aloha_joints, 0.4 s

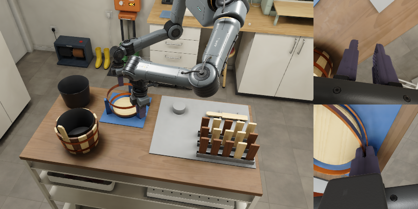R joints 7 -5 -1 75 -17 -81 14, 458 -156 128, 0 12 -99, 7 -99 -12, 3. L joints 50 49 -69 100 -83 -26 149, 421 270 280, 1 0 -100, -25 97 0, 25. Torso joints 756. Base. Camera 579 1110 1155, -19 -69 -69, -96 26 1
[0.881, 0.857, -1.212, 1.748, -1.452, -0.463, 2.602, 0.27, 0.117, -0.080, -0.013, 1.304, -0.297, -1.416, 0.241, 0.04, 0.756, 0.000, 0.000, 0.000]

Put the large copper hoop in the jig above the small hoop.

[0.881, 0.857, -1.212, 1.748, -1.452, -0.463, 2.602, 0.27, 0.117, -0.080, -0.013, 1.303, -0.297, -1.416, 0.241, 0.27, 0.756, 0.000, 0.000, 0.000]
